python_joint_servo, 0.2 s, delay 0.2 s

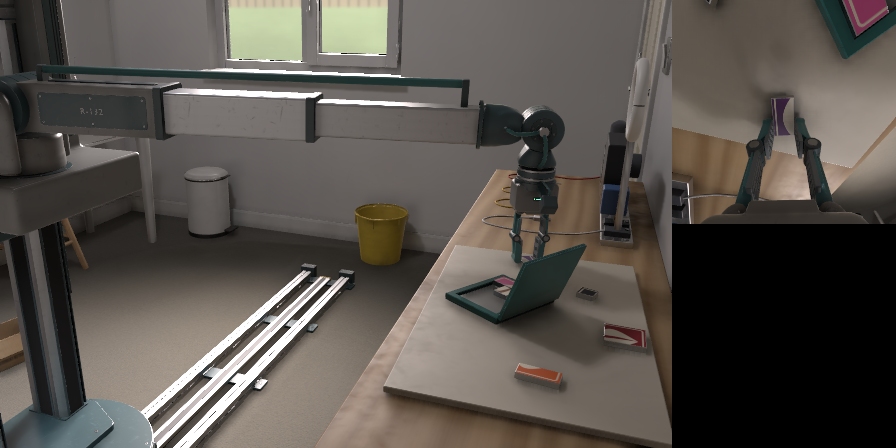R joints -12 89 258 263 0 -89 80, 1011 197 29, 0 0 -100, -93 -36 0, 26. Torso joints 582. Base. Camera 1078 -902 440, -35 88 -32, 93 37 0
arm.servo_j([-0.202, 1.555, 0.258, 0.263, 0.002, -1.553, 1.401])
arm.gripper.move(0.026)
torso.move(0.582)
base.move(0.000, 0.000, 0.000)

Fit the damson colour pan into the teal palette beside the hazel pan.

arm.servo_j([-0.198, 1.571, 0.256, 0.261, 0.002, -1.568, 1.324])
arm.gripper.move(0.020)
